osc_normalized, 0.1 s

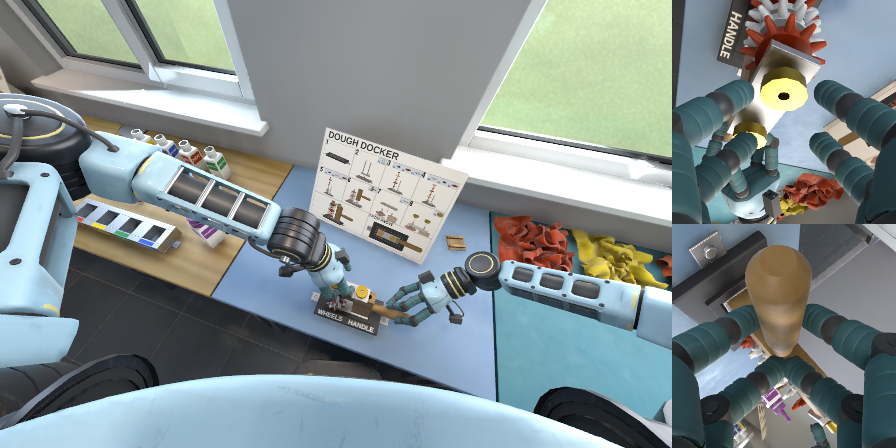R 288 -134 100, -27 78 -57, -74 21 64, 20, tips 18 -20 131, 19 17 131, -19 6 130, -19 -5 131. L 324 4 190, 7 -34 -94, 98 18 0, 34, tips 19 25 131, 19 -25 131, -19 -25 131, -19 25 131. Base. Camera 125 4 705, 56 4 -83, 6 -100 0

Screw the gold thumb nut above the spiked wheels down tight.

[0.000, 0.000, 0.000, 0.000, 0.000, 0.000, 0.91, 0.000, 0.000, 0.000, 0.000, 0.000, 0.000, 0.000, 0.000, 0.000, 0.000, 0.000, 0.000, 0.013, 0.005, -0.009, -0.003, 0.007, 0.279, 0.55, 0.000, 0.000, 0.000, 0.000, 0.000, 0.000, 0.000, 0.000, 0.000, 0.000, 0.000, 0.000, 0.000, 0.000, 0.000]
